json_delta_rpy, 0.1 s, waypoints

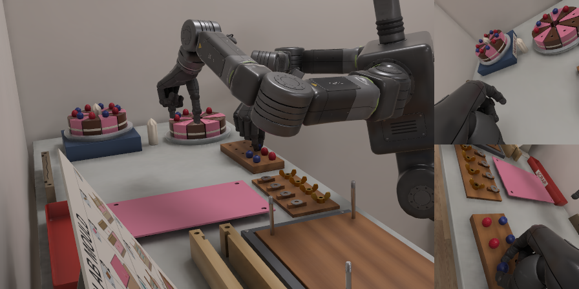R 380 103 897, 0 -1 -100, 15 99 0, 4, tips 15 32 124, 16 60 125, 7 44 69, -10 40 61, -21 40 55. L 516 258 1012, 0 0 -100, -87 49 0, 53, tips 15 -1 124, 15 -93 125, 6 -44 74, -10 -40 66, -21 -39 59. Base. Camera -24 1548 1337, 32 -90 -28, -95 -32 -7

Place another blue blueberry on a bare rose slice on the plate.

{"right": {"position": {"x": 0.1, "y": 0.0, "z": 0.0}, "grip": 0.00, "thumb": {"thumb_x": 0.9, "thumb_y": 12.4, "thumb_z": -4.0}, "index": {"index_x": 1.5, "index_y": -11.1, "index_z": -3.9}, "middle": {"middle_x": 0.0, "middle_y": 0.0, "middle_z": -3.0}, "ring": {"ring_x": 0.0, "ring_y": 0.1, "ring_z": -2.1}, "little": {"little_x": 1.0, "little_y": 1.0, "little_z": -2.0}}, "left": {"thumb": {"thumb_x": -0.1, "thumb_y": 0.5, "thumb_z": -0.1}, "index": {"index_x": 0.0, "index_y": -0.2, "index_z": 0.0}, "middle": {"middle_x": 0.0, "middle_y": -0.2, "middle_z": -1.4}, "ring": {"ring_x": -0.1, "ring_y": -0.9, "ring_z": -0.1}, "little": {"little_x": 0.3, "little_y": 0.0, "little_z": 0.1}}, "base": {"forward": -0.1, "left": 0.0, "turn_left": 0.0}}
